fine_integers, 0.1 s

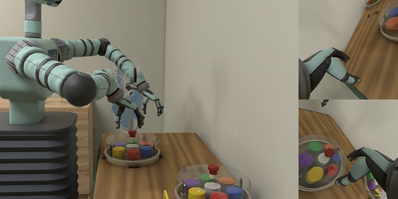R 384 -142 1005, 0 0 -100, 98 19 0, 70, tips 12 -2 104, 18 80 106, 3 80 106. L 504 193 978, 0 -1 -100, -87 49 0, 60, tips 13 -3 105, 17 -76 106, 3 -76 105. Base. Camera 348 -1365 1330, 9 98 -18, 100 -9 2
38437,-14162,100537,-19960,-24252,-1,6970,1221,-218,10409,1806,8002,10550,315,8022,10551,50415,19341,97774,15895,-27061,75,6008,1277,-299,10482,1745,-7582,10573,337,-7553,10500,0,0,0

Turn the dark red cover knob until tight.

37946,-15942,101037,-18062,-25650,70,6934,1184,-138,10408,1785,7942,10543,310,8043,10551,50401,19348,97776,15897,-27061,69,6011,1285,-379,10482,1741,-7603,10571,342,-7545,10540,-2,0,1
